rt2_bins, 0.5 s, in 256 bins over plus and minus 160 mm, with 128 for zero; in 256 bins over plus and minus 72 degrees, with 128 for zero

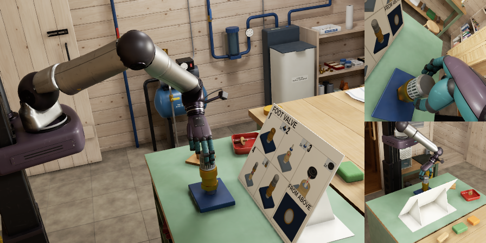R 488 -151 160, 0 0 -100, -30 -95 0, 56, tips 15 12 125, 24 82 126, 6 83 126, -10 41 65, -22 40 59. Camera -14 -1262 805, 33 86 -39, 91 -40 -12

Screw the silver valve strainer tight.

0 128 128 128 129 128 229 108 128 128 128 128 128 128 128 128 128 128 128 128 128 128 129
